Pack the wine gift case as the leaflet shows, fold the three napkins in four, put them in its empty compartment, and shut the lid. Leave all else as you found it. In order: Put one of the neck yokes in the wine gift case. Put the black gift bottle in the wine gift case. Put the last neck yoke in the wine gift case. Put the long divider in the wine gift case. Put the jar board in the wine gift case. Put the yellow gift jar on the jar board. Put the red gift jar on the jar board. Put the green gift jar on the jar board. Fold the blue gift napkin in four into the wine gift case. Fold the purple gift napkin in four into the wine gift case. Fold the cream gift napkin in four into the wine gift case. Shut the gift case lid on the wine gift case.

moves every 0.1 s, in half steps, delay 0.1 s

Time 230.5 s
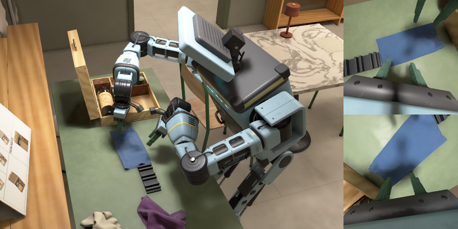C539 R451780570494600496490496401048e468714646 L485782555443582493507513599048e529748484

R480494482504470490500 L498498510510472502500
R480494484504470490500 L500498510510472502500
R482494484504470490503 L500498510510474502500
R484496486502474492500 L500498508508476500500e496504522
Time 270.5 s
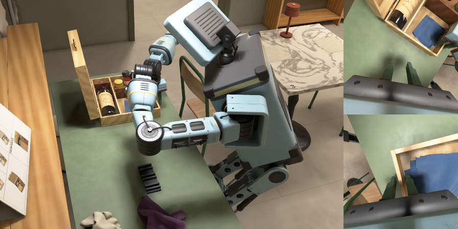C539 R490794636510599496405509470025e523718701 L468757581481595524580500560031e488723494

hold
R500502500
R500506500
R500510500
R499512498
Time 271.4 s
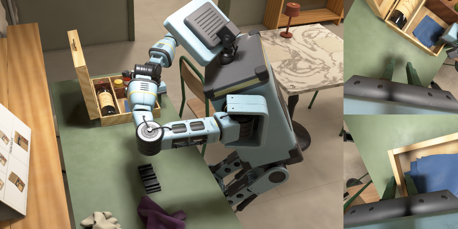C539 R490797635510599496405508470025e523720700 L468756581481595524580500560031e488723494

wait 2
R502506499
R501504497
R502504492499500498500
R502504487
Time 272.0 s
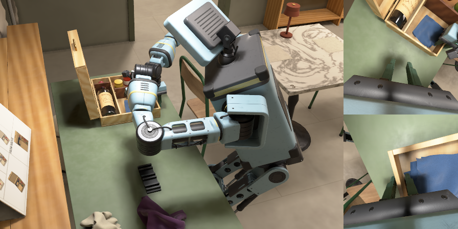C539 R490797635510599496405508470025e523720700 L468757581481595524580500560031e488723494

R503504485
R503504482
R503504482
R504504484
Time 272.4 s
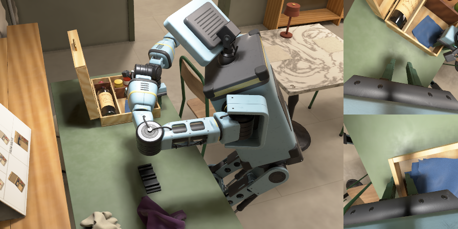C539 R490797631510599496405508470025e521721698 L468757581481595524580500560031e488723494

R503504485
R502502487
R503500494
R502496496
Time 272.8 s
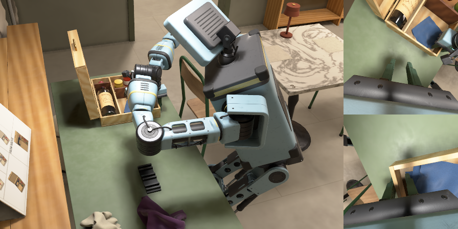C539 R491797629510599496405508470025e519721697 L468757581481595524580500560031e488723494

hold
hold
hold
R499484503
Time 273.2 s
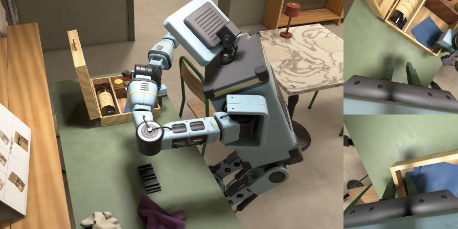C539 R491796629510599496405509470025e519721697 L468757581481595524580500560031e488723494

R499466503e506480506
R501450502e504468502
R501440502
R497432499
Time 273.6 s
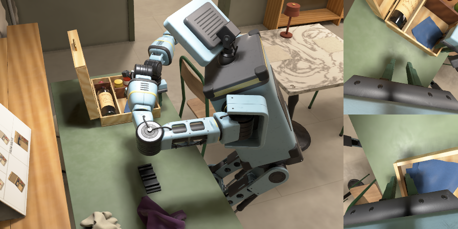C539 R491786629510599496405508470025e520715698 L468757581481595524580500560031e488724494

R493428495
R491438492
R488448491
R491462492
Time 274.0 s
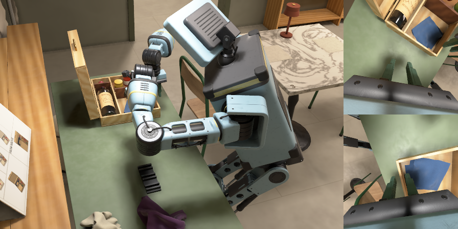C539 R489772628510599496405508470025e520709697 L468757581481595524580500560031e488724494

R492474493e495482491
R495486496
hold
hold
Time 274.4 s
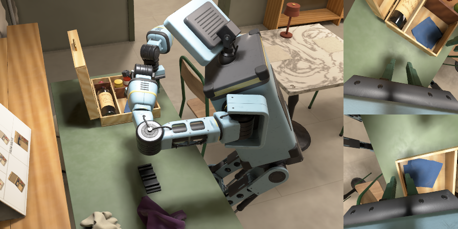C539 R488769627510599496405509470025e520707696 L468757581481595524580500560031e488723494

hold
R498502501500508500500
R498504501502516499500
R498504501504522500500
